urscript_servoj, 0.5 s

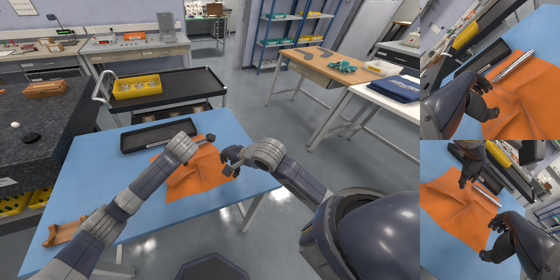R joints 75 45 -86 128 35 -84 26, 413 -195 871, 3 1 -100, 98 21 3, 59, tips 15 10 124, 21 83 125, 4 84 125, -12 84 122, -27 87 110. L joints -2 49 -55 90 3 -101 64, 515 -26 868, 5 0 -100, -98 -17 -5, 45, tips 15 -17 124, 21 -77 125, 4 -76 125, -12 -77 122, -28 -79 109. Torso joints 515. Base. Camera 110 -24 1377, 67 -20 -72, -29 -96 0
servoj([1.3114, 0.7892, -1.5067, 2.2384, 0.6114, -1.4575, 0.4608]) # right
rq_move(99) # right
set_thumb([0.015, 0.010, 0.124]) # right
set_index([0.021, 0.083, 0.125]) # right
set_middle([0.004, 0.084, 0.125]) # right
set_ring([-0.012, 0.084, 0.122]) # right
set_little([-0.027, 0.087, 0.110]) # right
servoj([-0.0386, 0.8491, -0.9545, 1.5670, 0.0608, -1.7677, 1.1186]) # left
rq_move(136) # left
set_thumb([0.015, -0.017, 0.124]) # left
set_index([0.021, -0.077, 0.125]) # left
set_middle([0.004, -0.076, 0.125]) # left
set_ring([-0.012, -0.077, 0.122]) # left
set_little([-0.028, -0.079, 0.109]) # left
set_torso([0.515])
set_base([0.000, 0.000, 0.0000])

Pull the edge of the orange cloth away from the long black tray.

servoj([1.3111, 0.7894, -1.5067, 2.2366, 0.6105, -1.4569, 0.4604]) # right
servoj([0.2349, 0.5812, -1.1530, 1.9901, -0.0363, -1.8504, 1.0002]) # left
set_thumb([0.015, -0.016, 0.125]) # left
set_index([0.020, -0.077, 0.125]) # left
set_little([-0.028, -0.078, 0.110]) # left
